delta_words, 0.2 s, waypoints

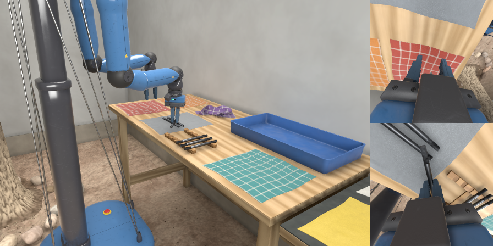R -42 419 1267, 0 100 0, 98 0 -18, 11. L -196 377 1565, -1 100 0, -84 -1 -55, 45. Base. Camera 478, 0 32 95, 100 -1 0

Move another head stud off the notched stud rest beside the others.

R left 13 up 2 away 25 ccw 10 close 11 L right 0 B500500500
